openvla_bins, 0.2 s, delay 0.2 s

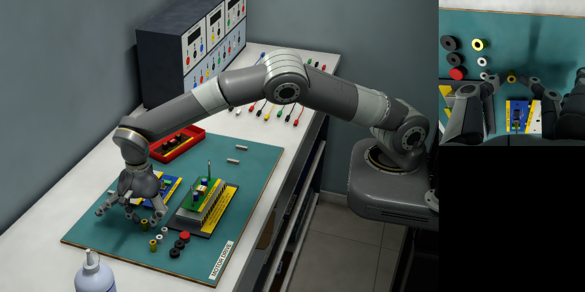R -210 205 1400, 1 83 55, -93 -19 31, 26, tips 0 -26 176, 30 124 157, 0 23 178, -30 124 158. Base. Camera 992, -1 -83 -55

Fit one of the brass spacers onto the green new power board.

128 129 129 128 128 128 0 128 130 128 128 128 128 128 125 128 128 128 128 128 128 128
